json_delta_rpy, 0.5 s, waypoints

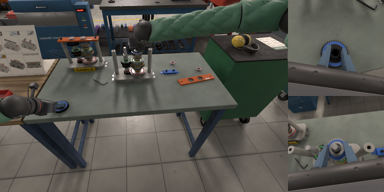R 884 -37 196, 70 12 -70, 17 -99 0, 37. L 652 386 31, 66 -24 -71, -34 -94 0, 26. Base. Head -6 45. Camera 142 -4 576, 69 -7 -72, -10 -100 0

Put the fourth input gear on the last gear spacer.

{"right": {"position": {"x": 0.1, "y": -0.7, "z": -1.6}, "rotation": {"roll": 0.0, "pitch": 0.6, "yaw": 0.0}, "grip": 0.44}, "left": {"position": {"x": 3.8, "y": -4.9, "z": 21.3}, "grip": 0.00}}
